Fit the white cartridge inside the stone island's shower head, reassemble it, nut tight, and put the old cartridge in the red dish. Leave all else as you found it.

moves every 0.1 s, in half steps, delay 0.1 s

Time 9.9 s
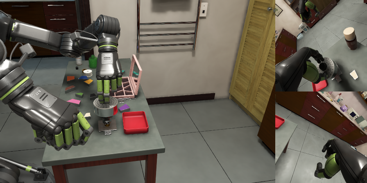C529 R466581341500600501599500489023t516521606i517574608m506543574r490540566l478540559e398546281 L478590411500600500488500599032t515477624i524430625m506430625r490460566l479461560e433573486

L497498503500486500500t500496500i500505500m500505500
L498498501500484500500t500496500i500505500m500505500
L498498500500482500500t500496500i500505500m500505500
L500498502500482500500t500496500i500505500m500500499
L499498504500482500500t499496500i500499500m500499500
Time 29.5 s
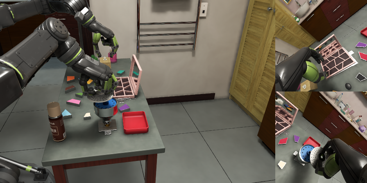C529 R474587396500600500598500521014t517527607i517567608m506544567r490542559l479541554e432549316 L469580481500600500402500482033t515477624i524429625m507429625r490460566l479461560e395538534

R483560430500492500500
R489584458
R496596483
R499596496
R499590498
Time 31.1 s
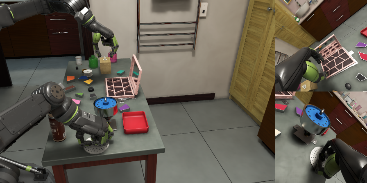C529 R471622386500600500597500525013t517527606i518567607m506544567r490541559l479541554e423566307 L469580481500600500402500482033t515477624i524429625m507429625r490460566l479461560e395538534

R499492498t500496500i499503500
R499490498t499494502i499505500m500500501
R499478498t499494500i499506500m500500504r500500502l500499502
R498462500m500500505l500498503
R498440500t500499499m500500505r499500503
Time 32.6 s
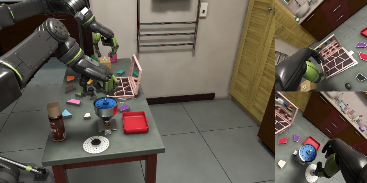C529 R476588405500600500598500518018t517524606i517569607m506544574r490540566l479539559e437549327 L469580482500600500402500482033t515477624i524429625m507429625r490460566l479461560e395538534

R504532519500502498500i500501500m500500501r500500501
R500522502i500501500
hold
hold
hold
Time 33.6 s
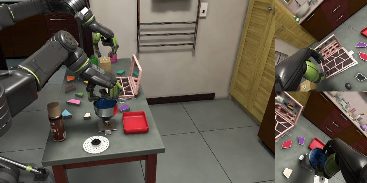C529 R477598410500600500599500516018t517524606i517570607m506544575r490540566l479539560e437553330 L469580482500600500402500482033t515477624i524429625m507429625r490460566l479461560e394538534

R498514500t500505500i500495500
R500506500
Ri501495500
R499504498i501495500
Rt501502500i501495500
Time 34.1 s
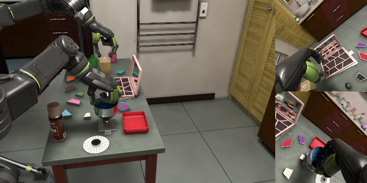C529 R477600410500600500599500516010t517528606i518564608m506544575r490540566l479539560e437554330 L469580482500600500402500482033t515477624i524429625m507429625r490460566l479461560e394538534

Rt500503500i500495500
Rt501504500i499500500
Rt500501500i500499500
Rt500501499i500497499m500500499r500500499l500500499
R499500498t501503498i501495498m500500497r500500497l500500498
R497486497t501504498i501494498l501500497
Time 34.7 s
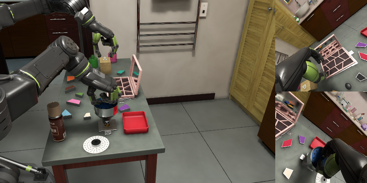C529 R477600410500600500599500516007t517530606i518561607m506544574r490540566l479539559e437555330 L469580482500600500402500482033t515477624i524429625m507429625r490460566l479461560e395538534

R497468497t500505498i501494498m500500497r500500497
R496452499m500500497r500500497l501501497
R496446501m500500497r500500497e503482505
R489450510500496500500t500503498m500500497r500500497l500500498e504482509
R482460525500490500500m500500497r500500497l500500498
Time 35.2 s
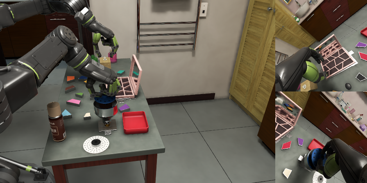C529 R477590410500600500599500517006t518532606i518561608m506544569r490540561l479540555e438550331 L469580482500600500402500482033t515477624i524429625m507429625r490460566l479461560e394538534

R468474548500478500500m500500497l500500498
R455488570500470500500m500500497r500501497l500501498
R448500580500464500500
R446510580500464500500m500501498l500501499
R453528567500468500500t500503499m500501498r499501499l500501499
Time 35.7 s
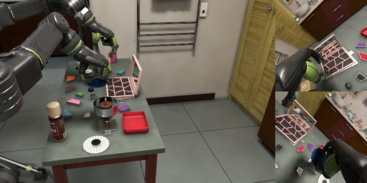C529 R466587427500600500592500540006t518532606i518561608m507544564r490541557l479540552e440548341 L469580482500600500402500482033t515477624i524429625m507429625r490460566l479461560e394538534

R463550553502476500500
R478576534502486500500
R488596518r500502499l500501499e493560513
R495600505e490562508
R496594499e489554504
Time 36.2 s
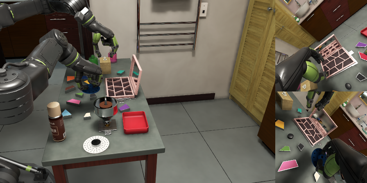C529 R459606438500600500584500554006t518531607i518561608m507545563r490543556l478542551e439560347 L469580482500600500402500482033t515477624i524429625m507429625r490460566l479461560e395538534

R499570498e489542502
R499550498
R499530498
R498518500
R500506500
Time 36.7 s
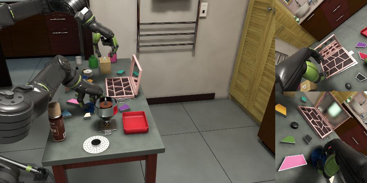C529 R459622437500600500584500554006t518531607i518561608m507545563r490543556l478542550e437568347 L469580482500600500402500482033t515477624i524429625m507429625r490460566l479461560e395538534

R499502498
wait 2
R499498498t500502499i501497499
R498494500t500500501i500499500
R498492500t500498500i500502500
R499490498t500495500i499504499
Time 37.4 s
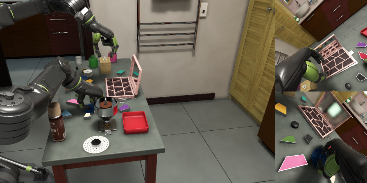C529 R459622438500600500584500554007t518531607i518561608m507545563r490543556l478542550e437568347 L469580482500600500402500482033t515477624i524429625m507429625r490460566l479461560e395538534

R499476498t499492500i499508499m500499503r500499502l500499501
R499456498t499494500m500499506r500496504l501498505
R498434500t499498499m500500506r500499505l500498504
R499418498m500500506r500499503l501499505 L499498496
R499408498m500500505r500501504l501499504 L500500482500502502500
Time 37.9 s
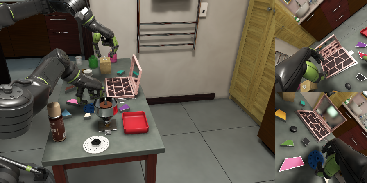C529 R459611438500600500585500553018t517523607i517570607m507544569r490541560l478540555e439560347 L469580481500600500402500482033t515477624i524429625m507429625r490460566l479461560e395538534

R501408494m500500504l501499504 L503500462497504503500
R507416479500504500500r500500503l500500502e505460489 L509502434495506505500
R513428464502508499500r500500502l500500501 L512506412494506509500
R520448449508520494500l500500501 L513506398493508511500
R524466440511530490500r500499501 L515506393493508511500
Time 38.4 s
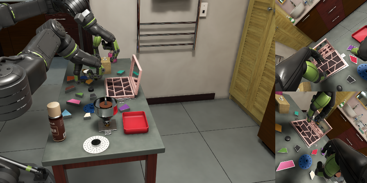C529 R461591434501600501586499551018t517524606i517570607m507544574r490541564l478539559e440551343 L471581469495600497401495486033t515477624i524429625m507429625r490460566l479461560e405537529

R527484428512534491500r500499501 L514508395491508510500e572490437
R533494421512534491500 L512508394491508512500
R534498417512534491500 L514506395491508512500
R534500417513536489500 L514508395491508510500
R530502423511534488500 L513508400492508508500
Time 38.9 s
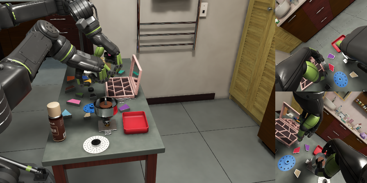C529 R471586413512599511597486519018t517524606i517570607m507544574r490540566l478539560e436552324 L476584437482598489402481495033t515477624i524429625m507429625r490460566l479461560e427536508

R526506432511530490500 L511512410492508508500e542508434
R516518457507518496500 L507522442494506507500e527510455
R509526479502508499500 L502528476e510510482
R501518494 L499518496e503510495
L498504501e500502500
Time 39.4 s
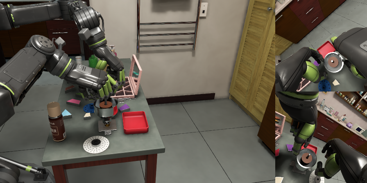C529 R477591400520597515598480499018t517524606i517570607m507544574r490540566l478539560e432556317 L478590421475596486403475501033t515477624i524429625m507429625r490460566l479461560e434538498

R498498501
hold
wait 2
R498498501
L500498502
R500498502
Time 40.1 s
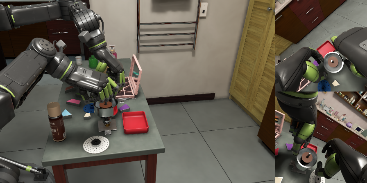C529 R477591401520597514598480499018t517524606i517570607m507544574r490540566l478539560e432556318 L478590421476596486403476501033t515477624i524429625m507429625r490460566l479461560e433538498

hold
hold
hold
Lt504498500i500496501m500500501
Lt529484498i502476500m500489503r500501504l500500501
Lt548464485i503454492m500458502r498491534l500500514
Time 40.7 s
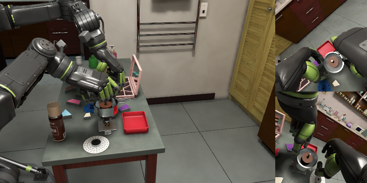C529 R477591401520597514598480500018t517524606i517570607m507544574r490540566l478539560e432556318 L478590421476596486403476501035t525473625i524420626m507426626r490460567l479461560e433538498

Lt545447468i502446480m499438490r493450554l492478540
L498498500t517441457i501456474m498442480r493406531l482436536
Lt491453465m498462477r494408494l478421508
Lt486473478i500489490r498447477l487444486
Lt493491492i499500501m499495495l497480487
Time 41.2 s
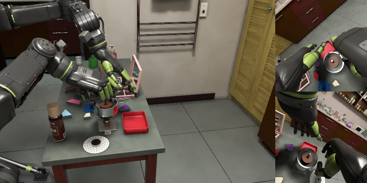C529 R477591401520597514598480500018t517524606i517570607m507544574r490540566l478539560e432556318 L478590421476596486403476501031t563402578i527360600m505351607r482365606l459390597e433538498

Lt499506504i493523519m499521514r501505504
Lt496521513i490555529m499569519r503549521l502517510
Lt485534513i493578521m501597486r506591501l512558510
Lt472543503i498567506m502577456r507586461l518575480
Lt472537495m502534457r505547451l514555460
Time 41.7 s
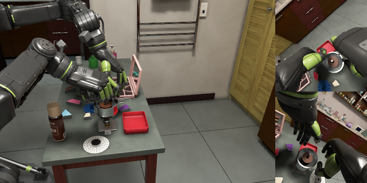C529 R477591401520597514598480499018t517524606i517570607m507544574r490540566l478539560e432556318 L478590421476596486403476501000t542431588i517437628m505450598r488449600l468443597e433538498

Lt481523495l509519467
Lt490511497i500507498m501502493r500502492l503502488
Lt497503498m501500495r500500494l501500495
Rt504502501i500503502m500500502 Lt498502499i500502500l500499496
Rt525515503i499518509m499499515r500499505l500500501 Lt499501498
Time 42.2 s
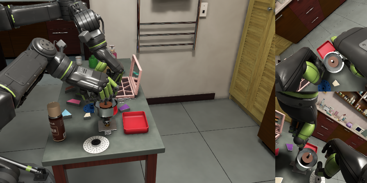C529 R477591401520597514598480499018t518524606i517571608m507544574r490540566l478539560e432556318 L478590421476596486403476501000t523455582i517452624m507456574r490460567l478461561e433538498

Rt544534496i501545507m497528546r498509535l500500514
Rt544550482i507560492m497581543r493551554l493522540 Lt499500499
Rt521557470i508550481m499601511r493595530l483566535
Rt494548470i508526483m501573484r495587498l479578508
Rt487528482l485556485
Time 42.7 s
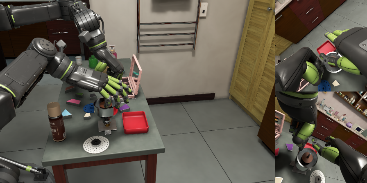C529 R477591401520597514598480500035t567591581i524641600m504642613r483626613l462599602e432556318 L478590421476596486403476501000t521456581i517454624m507456574r490460566l477461560e433538498

Rt495508494i501499501m500506495l496518490
Rt498494505i494477519m499480512r501493504l499504497
Rt494479512i491445530m499433515r502455516l502483510
Rt482466512i493418521m501405482r505414496l512442510
Rt470457501i498433506m503426456r506418458l519425480
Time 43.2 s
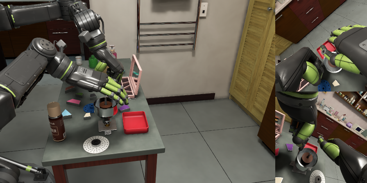C529 R477591401520597514598480500000t551581587i516587628m504576620r485585619l462593603e432556318 L478590421476596486403476501000t521456581i517454624m507456574r490460566l477461560e433538498

Rt472465494m501468459r505455448l515445459
Rt481478494r502490467l510481466
Rt492493496i500496499m501498493
Rt496496498m501499495r500500497l501500495
R497502503i500498499r500500499l500501496 L499502496
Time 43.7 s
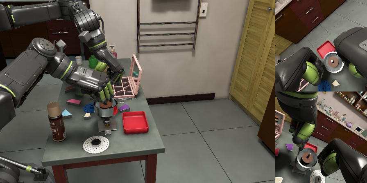C529 R477591401520597514598480500000t523547581i517550625m506543577r490540567l478538563e432556318 L478590421476596486403476501000t521456581i517454624m507456574r490460566l477461560e433538498

R496508509 L498510489
R497514512 L497516487
R498516508 L498516489
R499514504 L499514496
R498510500 L498510501
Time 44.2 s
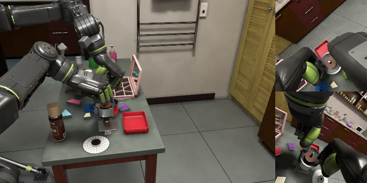C529 R476595403520597514598480500000t521544581i517548624m506543575r490540566l478539560e433558320 L478594419476596486403476501000t521456581i517454624m507456574r490460566l477461560e435540496

R499508498 L497508503
R499508496 L497508503
R499508496 L500508502
R499510498 L500508502i500498501
R498510500 L498510500
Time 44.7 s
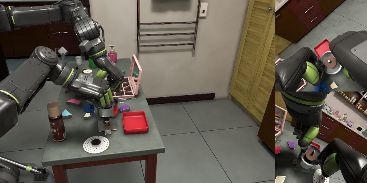C529 R476597402520597514598480500000t521544581i517548624m506543575r490540566l478539560e432559319 L478596419476596486403476501000t521456581i518454624m507456574r490460566l477461560e434541497

R498510501i499504502 L498510500
R498506501i500500501 L498508500i499498501
Ri500503501
Ri500498499 Li499497501
Ri500499500
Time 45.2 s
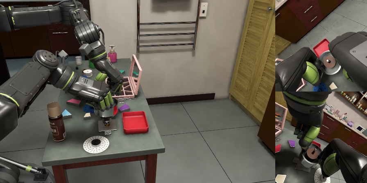C529 R476600402520597514598480499000t521544581i517548624m506543575r490540566l478539560e432561319 L478598419476596486403476501000t521456581i517454624m507456574r490460566l477461560e434542496

Ri500501500
R499498504i500501500 L498500500i499496501
R500498508 L499500494
R500498510i500499500 L500500490
R497498512 L498496489
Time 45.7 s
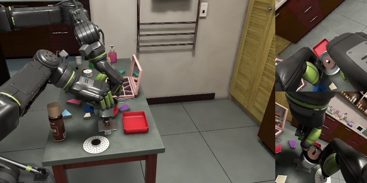C529 R477600403520597514598480499000t521544581i517547624m506543575r490540566l478539560e432561320 L478599418476596486403476501000t521456581i517453624m507456574r490460566l477461560e435543495

R497496514i500499500 L496496489
R496496516i500501500 L497494487i499496501
R496494516 L499492487
R496488516 L497486487
R494484515i500502501 L497482487i499496501
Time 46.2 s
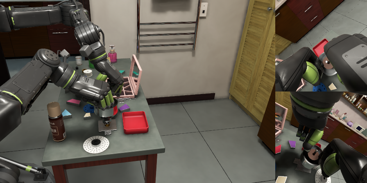C529 R477599404520597513598480499000t521544580i517547624m506543575r490540566l478539560e433561321 L478598418476596487403475500000t521456581i517452624m507456574r490460566l477461560e435543495

R494480515 L497478487i499496501
R495478513 L499476487
R497478514 L499474487
R497478514 L499476487i500499500
R497478514 L499476487
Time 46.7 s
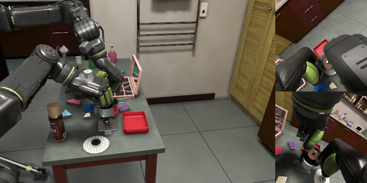C529 R476596404520597513598480499000t521544581i517548625m506543575r490540566l478539560e433559321 L478595418475596487403475500000t521456581i517449625m507456574r490460566l477461560e435541495

R497478514 L499476487
R497478514 L499474487i500501500
R497480514 L499478487
L499482487
Li500503499
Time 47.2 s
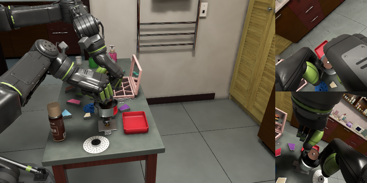C529 R476593404520597513598480499000t521544581i517548625m506543575r490540566l478539560e433557321 L478593418475596487403475500000t521456581i517448626m507456574r490460566l477461560e435540495

hold
hold
R498496508i500501500 L499492494
R498498500i500501500 L498494501i501504499
R497498493i500501500 L498494510i501504498
R497496485 L498492516i501505498
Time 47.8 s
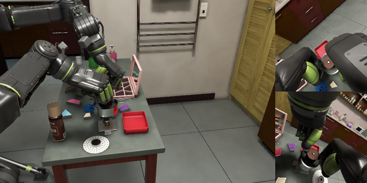C529 R477593403520597514598480499000t521544580i517547624m506543575r490540566l478539560e433557320 L478592418476596486403476501000t521456581i517450625m507456574r490460566l477461560e435540496

R497486477 L499486522
R498476473i500502501e489494477 L498476524i500502500
R500472475 L498470524i500501500
R499474479 L497472522i500499501
R499482487 L497484514i500497501
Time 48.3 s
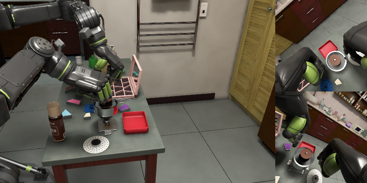C529 R477588397520597515598480499000t521544581i518548625m506543575r490540566l478539560e430555314 L478587425476596486403476501000t521456581i518454624m507456574r490460566l477461560e432538501

hold
hold
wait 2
Li499498501
Lt500498505i499490503m499500504
Lt498508529i499477505m499498520
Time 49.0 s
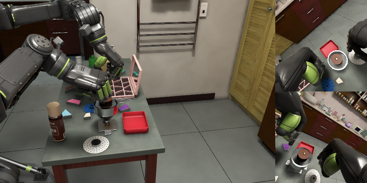C529 R477588396520597514598480499000t521544581i518548625m506543575r490540566l478539560e430555314 L478586425476596486403476501000t521456581i517452625m507456574r490460566l477461560e431538502

Lt495533543i501460503m498477542l501500500
Lt495551534i503457499m500445544
Lt496546513i506466496m501448527
Lt499524500i506482496m502467507
Lt499510497i504492497m501484499
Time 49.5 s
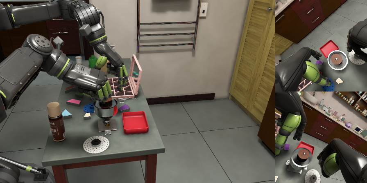C529 R477588396520597514598480500000t521544581i518548625m506543575r490540566l478539560e430555314 L478586425476596486403476501093t515508624i522397625m506402626r490460566l478461560e431538502

hold
Lt500503499
Rt500500501i499502501 Li500499500
Rt499499515i499514503m499501509
Rt497483537i501535505m498508529
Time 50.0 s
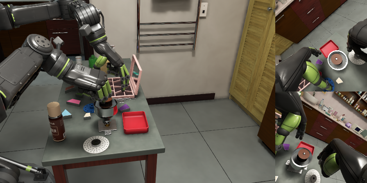C529 R477588396520597514598480500000t521544582i517549625m506543575r490540566l478539560e430555314 L478586425476596486403476501096t515512623i524394624m506394625r490460566l478461560e431538502

Rt495456540i502547501m499535545
Rt496451525i506543497m500554538l501500500
Rt498464506m501547518
Rt499482498i504512496m502524503
Rm501513499
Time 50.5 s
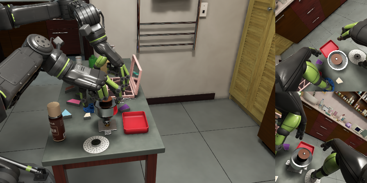C529 R477588396520597514598480500094t516492624i523603625m506598625r490540566l478539560e430555314 L478586425476596486403476501096t515512623i524394624m506394625r490460566l478461560e431538502

Rm501508500
Rt500498500
L498496500t500494501i500504501m500505500
L498492510500498498500t500483501i500516501m500513500
Rt500507502i501500500m500496500 L495488523503498497500t500484501m500513500
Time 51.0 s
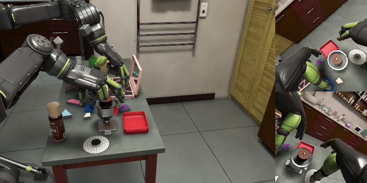C529 R477588396520597514598480499096t515487623i523601626m507606625r490540566l478539560e430555314 L478586426476596486403476500089t515505624i524401625m506400625r490460566l478461560e431538502

R498498508498498501500t500517502i501491500m500488500 L491488547503496495500t500487500i500512500m500513500e475488537
R500496516494494507500t500515501 L486488569506494491500t500493500m500512500
R501496531489490512500t500510500i500493499m500489500 L484490587507492489500t500494500i500506500m500505500
R502496544486488515500t500509499i500492499m500488500 L482488594509492490500i500505500m500504500
R503498550483486519500t500510500i500490500m500488500 L484488597509492490500t500494500i500502500m500501500r500500499l501500499
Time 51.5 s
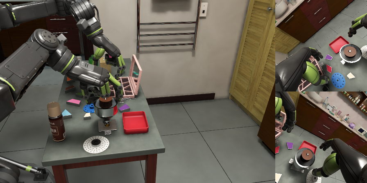C529 R477588401513599510599486506072t515505625i524591626m506592625r490540566l478539560e432553318 L475584442484598489402483495060t515490624i524415625m506415625r490460566l478461560e424536512

R501498548485486519500t500505500i500490500m500494500 L484488595509492488500t500499500i500501500m500502500r499500500
R500500535489490514500t500504500i500495500m500495500 L482490594509490488500i500501500e431500558
R499504522494494509500t499500500i500500499m500499500 L480488594509490490500
R500504510497496503500t500505499i500499499m500496499r500500498l500500499 L482488586509492490500
Rt500500499i500499500m500499500r500500499l501500500 L486490579509494490500r501500500
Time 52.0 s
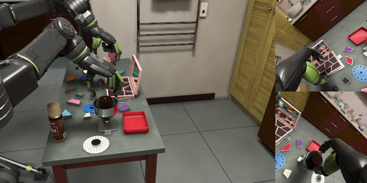C529 R477589411500600500599500516052t515514624i524581625m506581625r490540566l478539559e438549331 L471581471496600497401496484056t515489624i524417625m506417625r489460566l479461559e402537530

Rt500504500i500496501m500497500l501500499 L490492561506496493500
Rt500499500i500499500m500499500r500500501l500500501 L492494541503496495500
L495496519
Rm500501500 L497498505
Ri500501500
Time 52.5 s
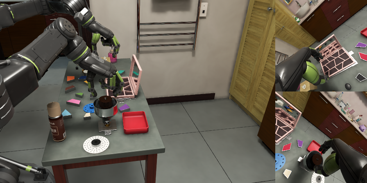C529 R477589411500600500599500516050t515514624i524579625m506579625r490540566l478539560e438549331 L469580482500600500402500482056t515489624i524417625m506417625r491460566l479461559e394539535

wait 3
R497498497 L499496498
L499496496
R499498496
hold
hold
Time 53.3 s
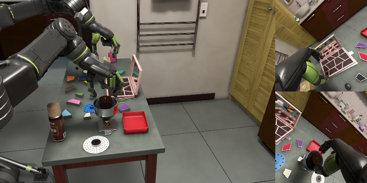C529 R477589410500600500599500516050t515514624i524579625m506580625r490540566l478539560e438549331 L469580481500600500402500482056t515489624i524417625m506417625r491460566l479461559e394539535

hold
R498510500m500499500
R498522500
R499524498
R499518498t500505500i500495500m500495500
R499510498
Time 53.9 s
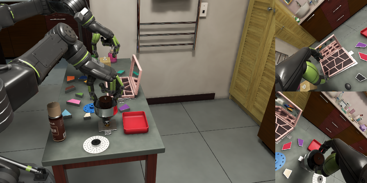C529 R477593410500600500599500516050t515514624i524579625m506579625r490540566l478539560e438552330 L469580481500600500402500482056t515489624i524417625m506417625r491460566l479461559e394539535

Rt500505500i500495500m500495500
Rt500504500i500496500m500495500
Ri500496500m500495500
Rt500503500i500499500m500499500
Rt500506500i499497500m500497499l501500499
R496496499t502521495i499490498m500490496r500500497l501500497 L496496501
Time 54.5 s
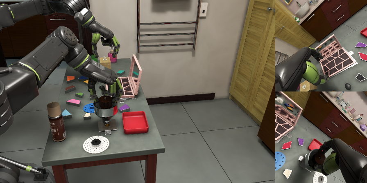C529 R477594410500600500599500516037t515521624i524573625m506572626r490540566l479539560e438552330 L469580481500600500402500482056t515489624i524417625m506417625r491460566l479461559e394539535

R498486500t503534488i498483495m499483493 L487494511502494500500
R498472500t504536486i498481494m499481492r500500497l501500497 L474492525502488500500
R498460500t504537486i498479494m499479492r500500497l501500497 L456492547500482500500
R498454500 L439494566500476500500
R498456500r500500497l500500498 L428496578500470500500
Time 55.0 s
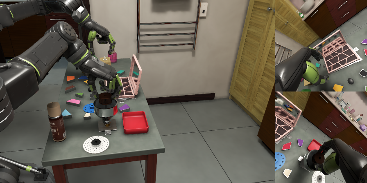C529 R477590410500600500599500516033t515523624i524571625m506570625r490540562l479539555e438550331 L463579489500600500404500472056t515489624i524417625m506417625r491460566l479461559e388540537

R498454500t504538485m500481493r500500497l500500498 L426498579500468500500
R502462499500504500500 L428506580500468500500
R511478498500510500500r500501498l500501498 L436520573502468500500
R523496499500520500500 L449550560502476500500
R533502499500530500500 L464576541500486500500
